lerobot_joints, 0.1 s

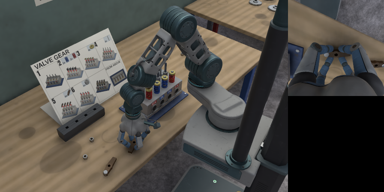R joints 23 -91 26 121 0 33 9, 336 246 18, 0 0 -100, 51 86 0, 29, tips 0 -23 157, 24 0 157, 0 25 157, -24 0 157. Torso joints 587. Base. Camera -172 883 996, 43 -61 -67, -82 -58 -1
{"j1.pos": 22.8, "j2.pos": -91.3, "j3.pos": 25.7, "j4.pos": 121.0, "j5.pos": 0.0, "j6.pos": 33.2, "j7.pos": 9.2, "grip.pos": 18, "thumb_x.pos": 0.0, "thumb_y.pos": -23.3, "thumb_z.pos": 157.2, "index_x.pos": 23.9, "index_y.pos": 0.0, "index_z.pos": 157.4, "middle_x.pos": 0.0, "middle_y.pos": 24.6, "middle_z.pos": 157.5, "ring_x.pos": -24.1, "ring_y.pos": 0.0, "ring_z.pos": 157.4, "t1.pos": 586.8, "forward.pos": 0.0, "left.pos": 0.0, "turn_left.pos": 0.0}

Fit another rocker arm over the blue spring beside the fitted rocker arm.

{"j1.pos": 22.8, "j2.pos": -91.2, "j3.pos": 25.3, "j4.pos": 121.0, "j5.pos": 0.0, "j6.pos": 33.6, "j7.pos": 9.1, "grip.pos": 9, "thumb_x.pos": 0.0, "thumb_y.pos": -17.2, "thumb_z.pos": 154.5, "index_x.pos": 15.4, "index_y.pos": 0.0, "index_z.pos": 153.6, "middle_x.pos": 0.0, "middle_y.pos": 15.6, "middle_z.pos": 153.6, "ring_x.pos": -13.7, "ring_y.pos": 0.0, "ring_z.pos": 152.9, "t1.pos": 586.9, "forward.pos": 0.1, "left.pos": 0.0, "turn_left.pos": 0.0}
